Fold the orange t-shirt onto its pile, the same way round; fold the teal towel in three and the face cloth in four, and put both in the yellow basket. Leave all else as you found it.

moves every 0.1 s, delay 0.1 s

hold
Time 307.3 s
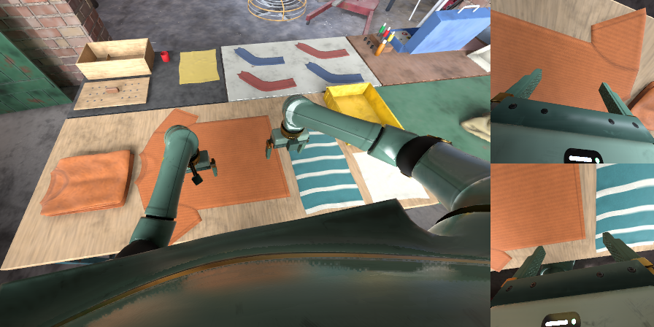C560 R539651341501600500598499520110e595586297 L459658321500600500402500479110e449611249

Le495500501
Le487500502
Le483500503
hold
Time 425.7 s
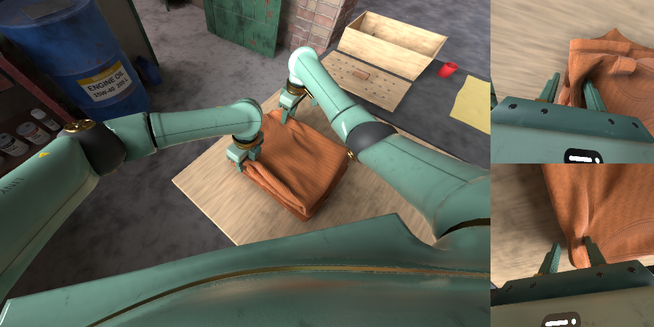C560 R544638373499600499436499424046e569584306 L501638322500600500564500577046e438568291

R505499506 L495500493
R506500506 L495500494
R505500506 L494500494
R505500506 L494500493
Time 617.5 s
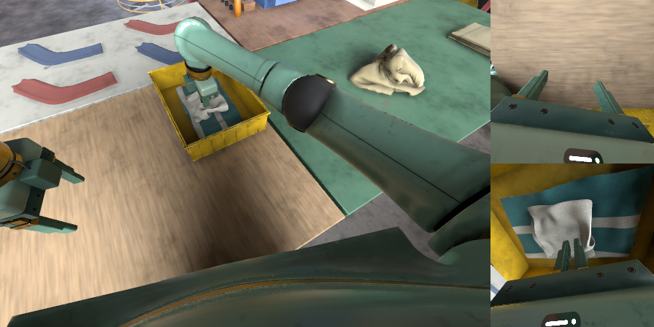C560 R470614366490598518549521415009e530561308 L421590275500600500472500596088e366542228

R502506495496500498500
R503505493497500498500
R504504493497500498500
R505504493496500498500
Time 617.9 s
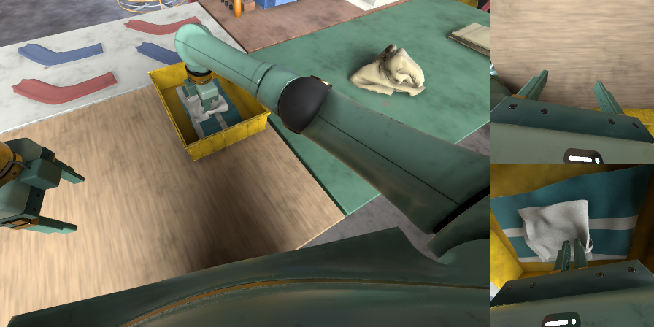C560 R471617364492599514549516414009e529561308 L421590275500600500472500596088e366542228

R503503493495499497497
R503503493496500497500
R503501494496500498508
R503501494496500498500
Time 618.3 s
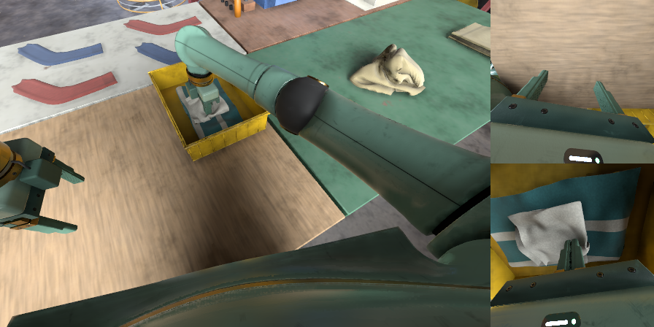C560 R473618362496600508550509414005e527560307 L421590275500600500472500596088e367542228

R503501495497500498500
hold
R502500498499500499500
hold
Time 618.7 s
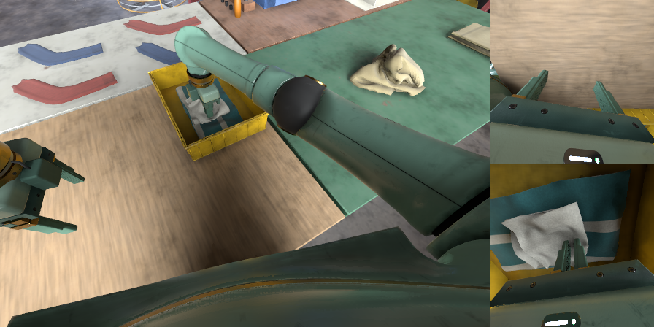C560 R473619360498600504550505413008e526560307 L421590275500600500472500596088e366542228

R501499499499500500500
R500500499
hold
hold
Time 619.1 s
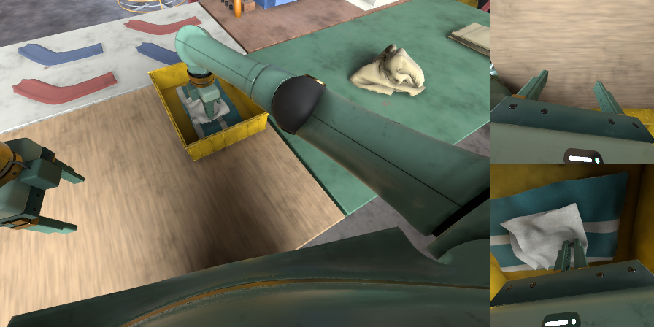C560 R474619360498600503550503413008e525559306 L421590275500600500472500596088e366542228

hold
R500501499
hold
R500502500
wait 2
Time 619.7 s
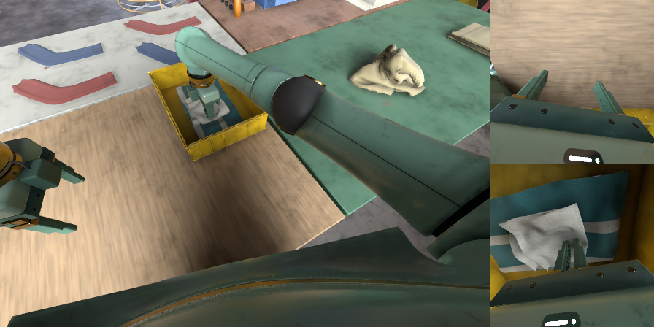C560 R473620360498600503550503413008e525559306 L421590275500600500472500596088e366542228

hold
R501501499
hold
hold
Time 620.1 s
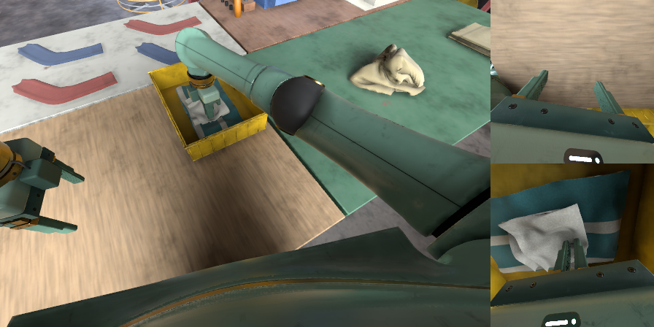C560 R474620360498600503550503413008e525560306 L421590275500600500472500596088e366542228

R500499500
hold
hold
hold
R500497500501500500500
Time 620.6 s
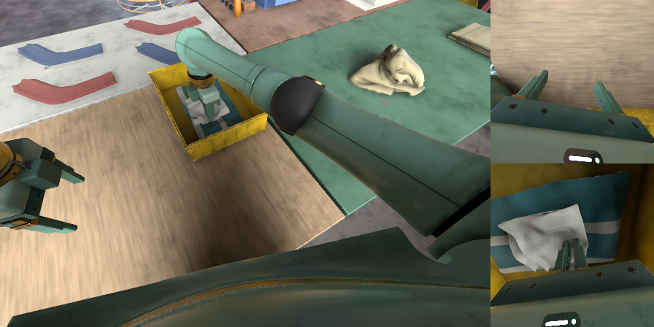C560 R474620360498600503550503413008e525560306 L421590275500600500472500596088e366542228

R500493500502500500500
R499490501504500502500
R496487503506500503500
R490487507508500505500
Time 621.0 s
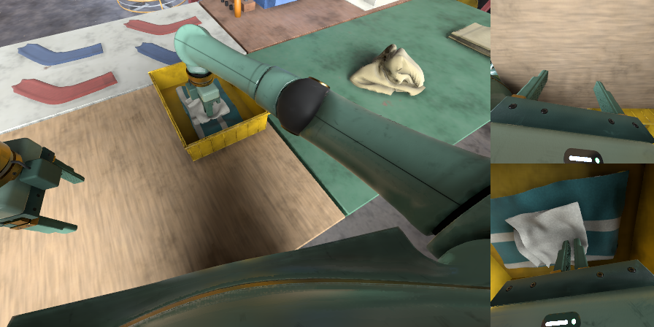C560 R473616360496600508550509414008e529562308 L421590275500600500472500596088e366542228

R484488511510500506500
R481493514511500506500
R479498515511500506500
R482504513510500506500
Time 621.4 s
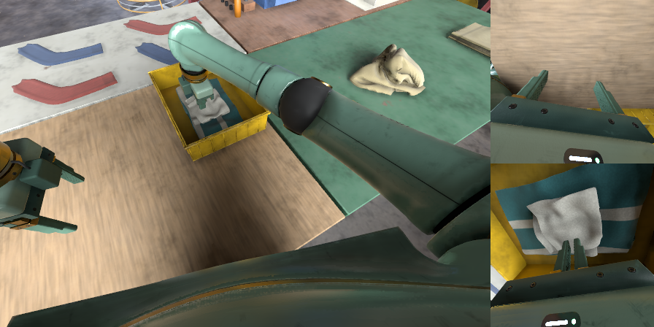C560 R465613366488597522548526416008e528561307 L421590275500600500472500596088e366542228

R486507511509500505500
R491510507506500503500
R495510503503500502500
R498508501
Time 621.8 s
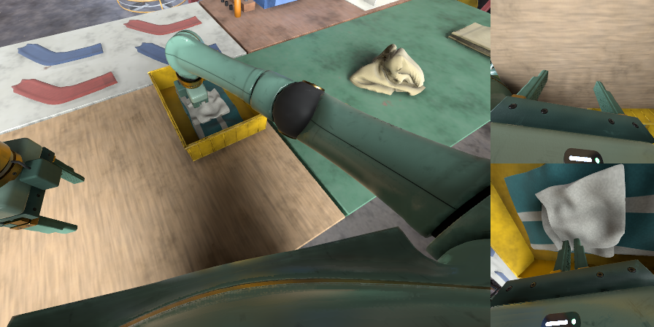C560 R461617369483594530547535419008e526562306 L421590275500600500472500596088e366542228

R500506500
R500503501
hold
R499499502
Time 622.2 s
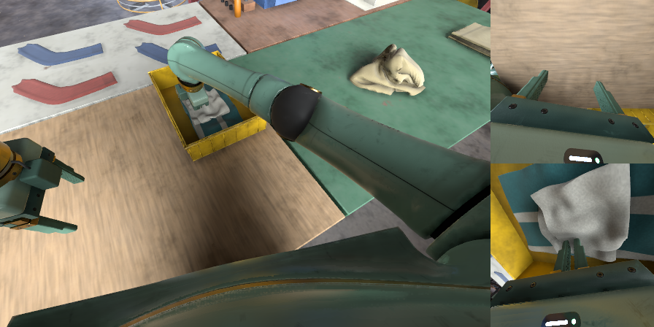C560 R461619370483594531547535419008e525562305 L421590275500600500472500596088e366542228

R500500504501501501500
R499499506
R500500506501500501500
R499499506
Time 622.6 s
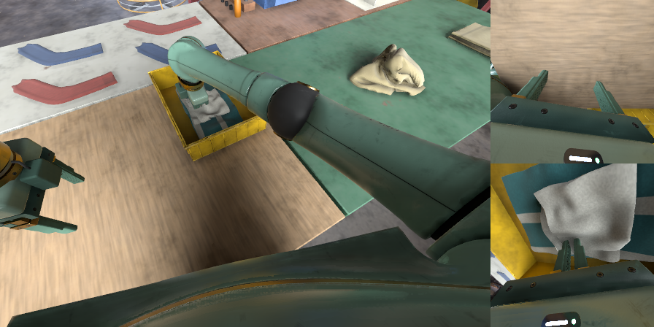C560 R460619372482593532546537419008e523561305 L421590275500600500472500596088e366542228

R499499506502500500500
R498499506502500501500
R499500506
R499499506501500501500
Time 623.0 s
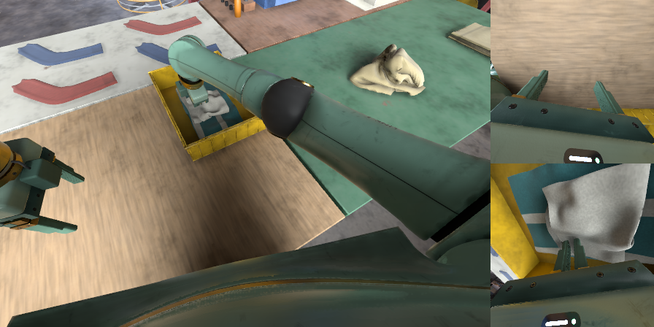C560 R460619374481592533546538420008e519558303 L421590275500600500472500596088e366542228

R499498505502500500500
R499499503
R500499502501500500500
R500497502
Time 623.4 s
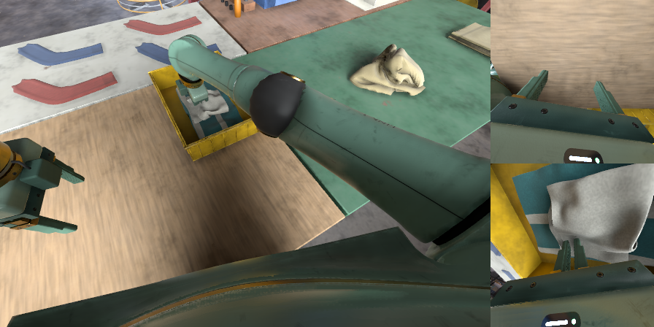C560 R460619376481592535546540420008e515554301 L421590275500600500472500596088e366542228

R500495501e502499502
R500490500e514505509
R502485498e522508514
R505479495499500500500e527508515
